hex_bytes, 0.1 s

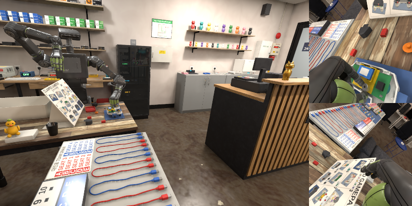R -710 137 1131, 0 100 0, 41 0 -91, 96, tips 15 -12 123, 21 106 124, 4 106 125, -13 107 122, -28 104 102. L -325 439 1149, 1 100 2, 28 -2 96, 2, tips 13 -35 124, 16 -61 125, 7 -43 68, -10 -40 60, -22 -40 54. Base. Camera 1244, 1 32 95, 100 -4 0

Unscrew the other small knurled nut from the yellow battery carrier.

8008008008008008000008008008008008008008008008008008008008008008008057FE7FB7E98047B2FFF8107B77E880D8517EA8018057E68017F97DA8037FC7EB800800800
